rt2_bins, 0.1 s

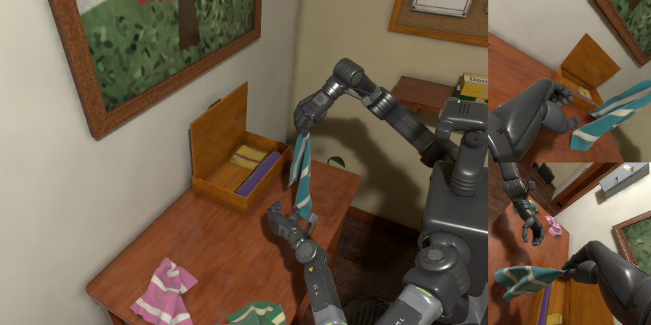R 517 -40 352, 32 3 -95, 30 95 13, 0, tips 13 44 125, 23 51 126, 3 50 127, -13 47 122, -27 49 110. L 496 115 160, 19 -95 -24, -98 -20 1, 33, tips 15 -23 124, 21 -71 125, 4 -71 125, -12 -71 122, -28 -74 109. Camera 237 894 982, 37 -69 -62, -88 -47 0

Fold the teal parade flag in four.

0 126 128 128 127 128 137 254 128 128 128 128 128 128 128 128 128 128 128 128 128 128 128 130 128 128 129 129 122 166 128 128 128 128 128 128 128 128 128 128 128 128 128 128 128
